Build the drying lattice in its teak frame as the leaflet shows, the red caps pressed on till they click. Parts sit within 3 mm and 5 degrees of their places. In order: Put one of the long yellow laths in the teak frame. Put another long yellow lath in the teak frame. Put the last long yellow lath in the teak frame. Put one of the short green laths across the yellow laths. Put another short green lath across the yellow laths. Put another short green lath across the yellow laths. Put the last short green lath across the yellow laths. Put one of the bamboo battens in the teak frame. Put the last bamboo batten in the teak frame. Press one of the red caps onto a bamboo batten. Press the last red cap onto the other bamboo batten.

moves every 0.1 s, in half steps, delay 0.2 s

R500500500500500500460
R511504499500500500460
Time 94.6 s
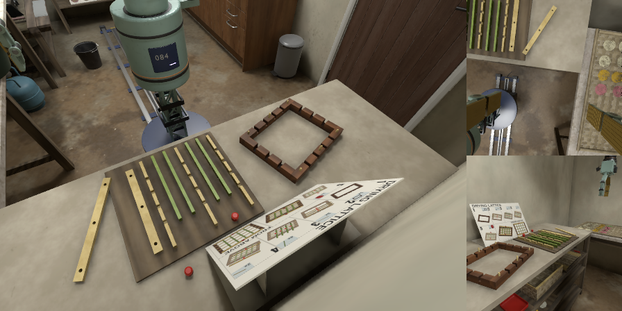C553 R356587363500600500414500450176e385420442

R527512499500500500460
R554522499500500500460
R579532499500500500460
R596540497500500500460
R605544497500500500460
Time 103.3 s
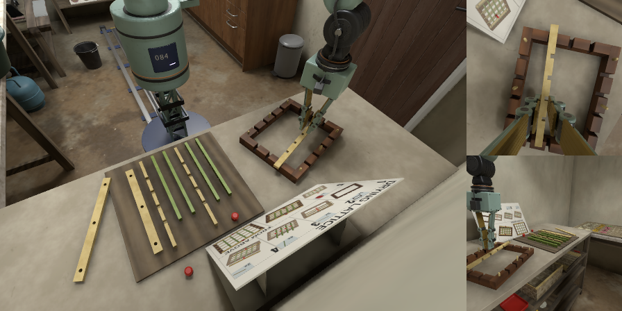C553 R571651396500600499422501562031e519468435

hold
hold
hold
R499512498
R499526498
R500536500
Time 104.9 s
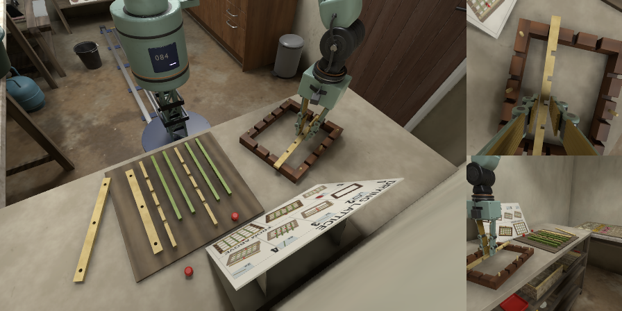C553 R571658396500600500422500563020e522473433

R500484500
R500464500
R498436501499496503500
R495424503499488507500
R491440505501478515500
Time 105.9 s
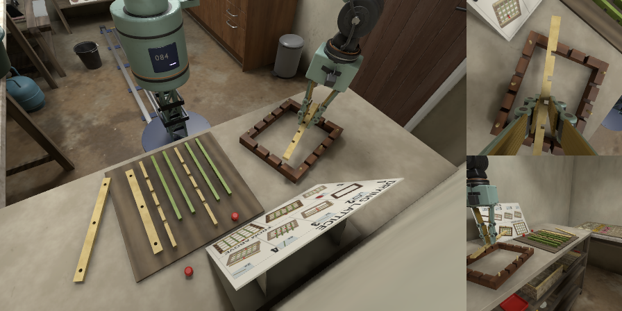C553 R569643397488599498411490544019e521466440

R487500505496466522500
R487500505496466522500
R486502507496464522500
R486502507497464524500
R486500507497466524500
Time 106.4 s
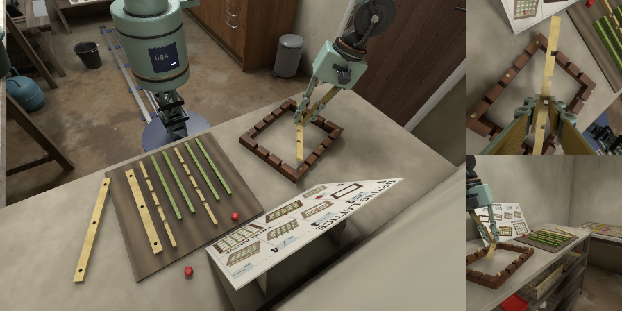C553 R565643398473596492405475519019e527469444

R488500507498466522500
R487500505498466522500
R487500505496466522500
R488500507496466522500
R486500507496466522500
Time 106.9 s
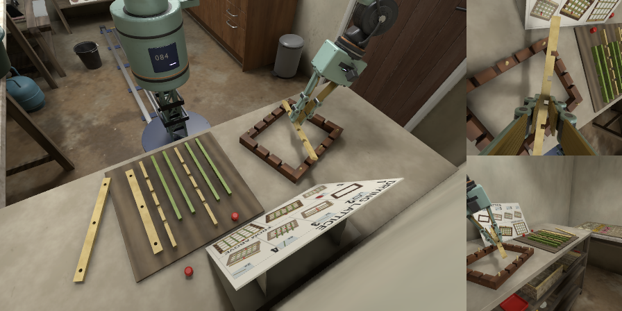C553 R562643399460590480410458491019e533473450

R486500507498466522500
R487500505498466522500
R487498505498466522500
R487500505496466522500
R488502507496466522500
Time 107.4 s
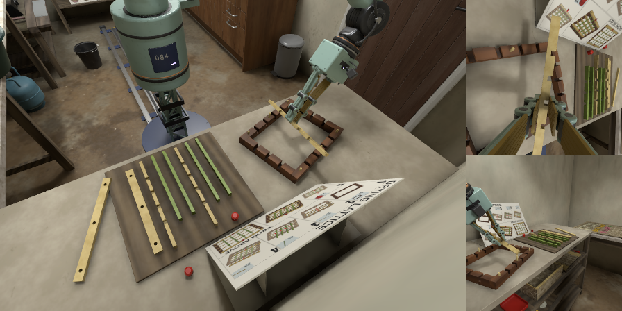C553 R558643401453581466426442466019e539476457

R490508507498468522500
R491530505497476515500
R495552503498486510500
R496556502498492505500
R498544501
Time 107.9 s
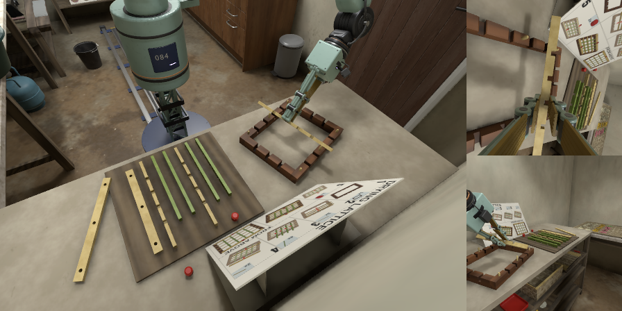C553 R555645402452572451448431450019e545480464

R498524501
hold
hold
hold
R502510499502502499500
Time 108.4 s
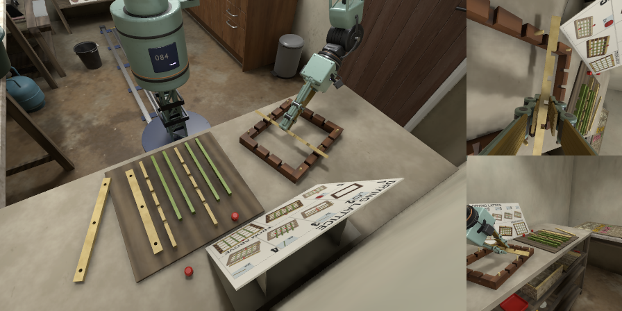C553 R555655402451570448452429449019e549489464

R502522499
R502528499
R500524500499500498500
R501514502
hold
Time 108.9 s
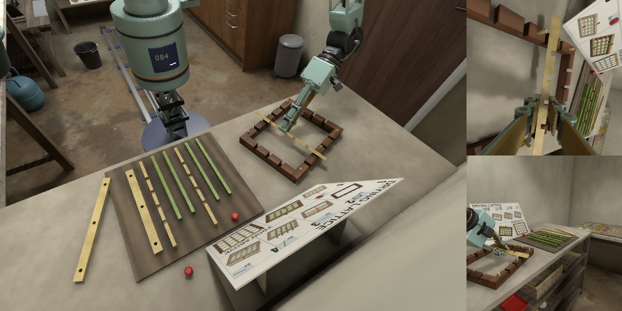C553 R555658402451571450451430448019e550491463

hold
R500500500
R500500500500500500510
R500500500500500500508
hold
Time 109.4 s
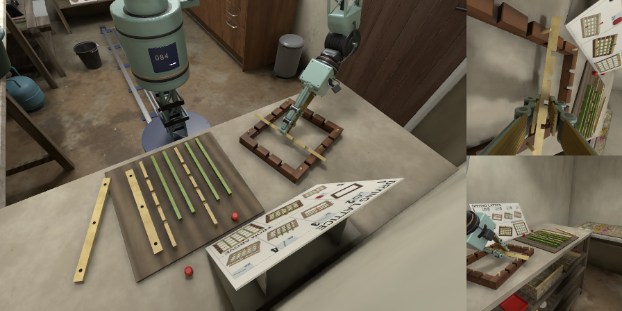C553 R555660402452571449451430448019e551492463

hold
R501498502
R509488509
R518474517
R523464522503500496500
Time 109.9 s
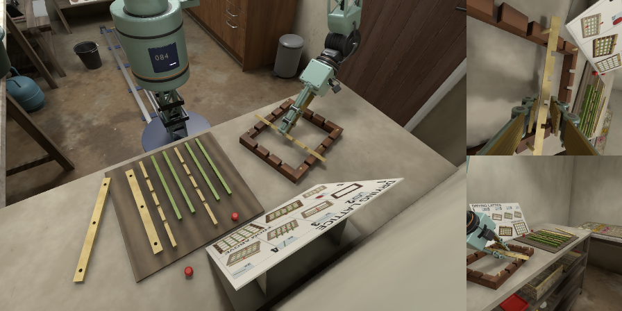C553 R555660402452571449451430448027e551492463

R519462519509500491493
R506470506518500483500
R493478495528500476500
R485486485532502472500
R484484483533502469500
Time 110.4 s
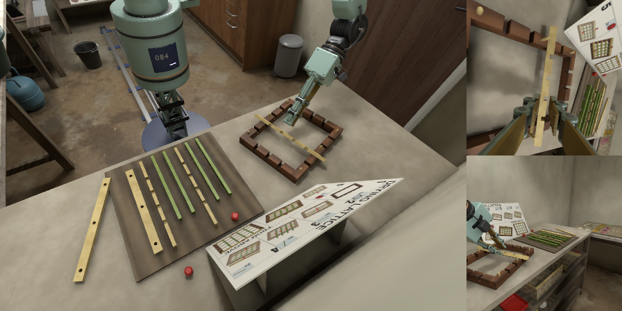C553 R559652406456576453447436445020e546482465

R485484485533502469500
R485484485535500468500
R485488485534500471500
R487488484532500472500
R488492486531502472500
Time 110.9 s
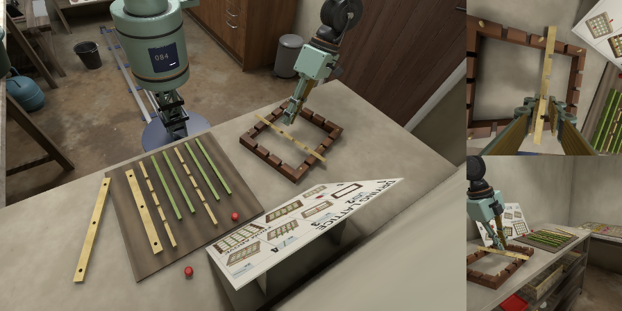C553 R556648403477594475435466432020e527464451

R488494486527502474500
R488500486526500477500
R490502489525500478500
R490502489525500478500
R490504489524500476500
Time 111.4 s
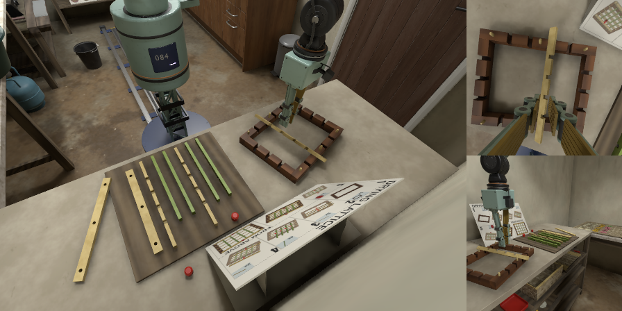C553 R553647400498600498431497427020e511458437

R488506486525500475500
R488510486527500474500
R489512483530500471500
R487516484533500469500
R484516483534502466500
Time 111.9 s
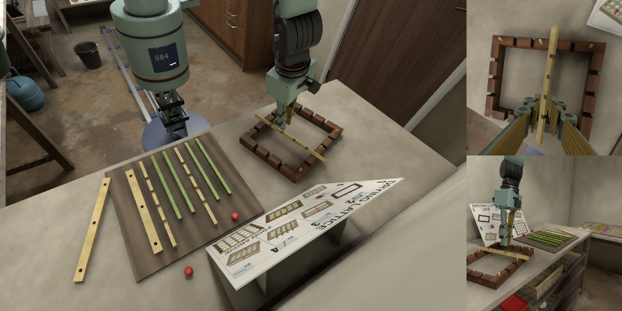C553 R550648397516597517433523429020e500461422

R487518484534502466500
R487516484532500467500
R487516484532500470500
R489512488524502473500
R491508491518502479500
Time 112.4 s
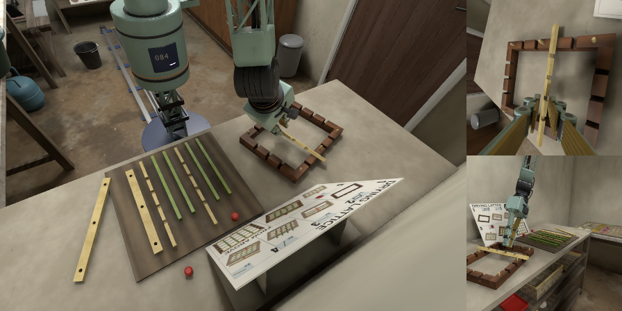C553 R547652393538583541443556440020e488475400

R495504496511502487500
hold
R500502500
hold
hold
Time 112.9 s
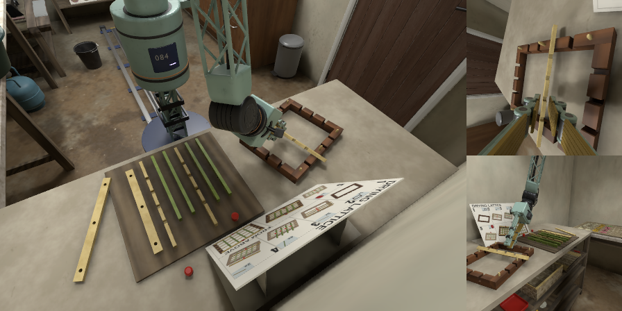C553 R545653391549570552452571449020e482486389

hold
R501506502503500496500
R504512503508498494500
R506522506511498490500
R510526511512500489500
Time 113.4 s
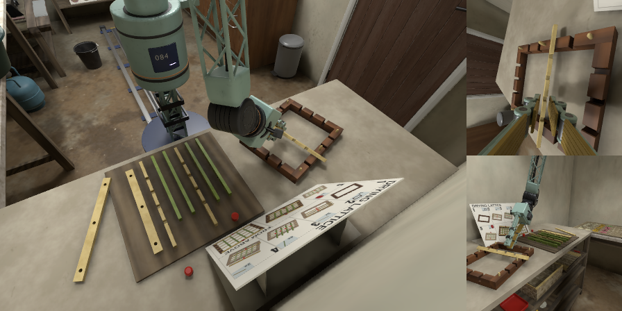C553 R546654392550569552453573450020e481486389

R517530518
R522528520504502495500
R517518518
R506508508
hold
